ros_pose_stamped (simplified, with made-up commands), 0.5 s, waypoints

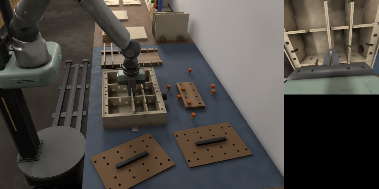R 480 -251 807, 0 0 -100, 100 -2 0, 5. Base. Camera 397 -1096 1458, 12 79 -60, 99 -14 1
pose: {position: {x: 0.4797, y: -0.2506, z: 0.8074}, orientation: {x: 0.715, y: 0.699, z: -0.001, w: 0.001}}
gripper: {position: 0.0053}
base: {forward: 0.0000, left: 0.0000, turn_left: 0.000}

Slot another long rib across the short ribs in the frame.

pose: {position: {x: 0.4796, y: -0.2514, z: 0.8022}, orientation: {x: 0.715, y: 0.699, z: -0.002, w: -0.001}}
gripper: {position: 0.0003}
base: {forward: 0.0000, left: 0.0001, turn_left: 0.000}
